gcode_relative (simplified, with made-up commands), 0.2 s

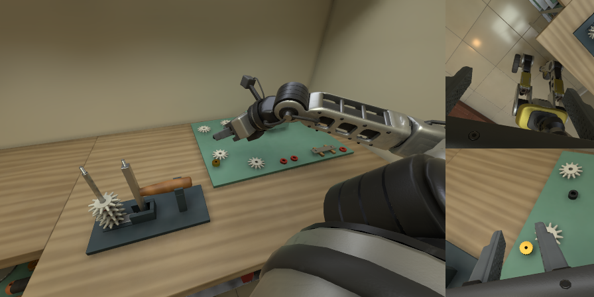R 401 -373 1006, 78 11 -62, 13 -99 -1, 37. L 365 233 1301, 0 0 -100, 0 -100 0, 110. Base. Head -46 37. Camera 101 -62 1271, 56 -57 -60, -72 -70 0

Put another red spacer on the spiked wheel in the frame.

T1 G91 G1 X-29.4 Y-45.7 Z-16.1 A-0.4 B0.1 C3.7 S37.3
